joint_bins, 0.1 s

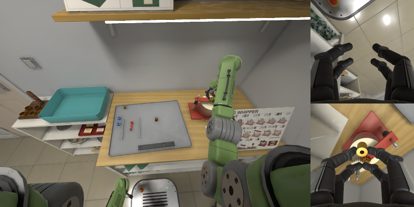R joints 22 15 74 31 52 -145 -3, 563 -417 1102, 9 -14 -99, 80 60 -1, 17, tips 19 -16 147, 18 17 147, -18 7 144, -18 -8 144. L joints -2 -18 -12 72 147 57 147, 130 255 546, -9 24 -97, -83 51 21, 40, tips 18 28 147, 18 -28 147, -18 -28 147, -18 28 147. Torso joints 778. Base. Camera 109 -6 1620, 64 -4 -77, -7 -100 0

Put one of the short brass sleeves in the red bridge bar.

133 142 116 124 123 134 123 4 128 128 128 128 128 128 128 128 128 128 128 128 128 128 128 128 128 128 128 80 128 128 128 128 128 128 128 128 128 128 128 128 128 128 128 128
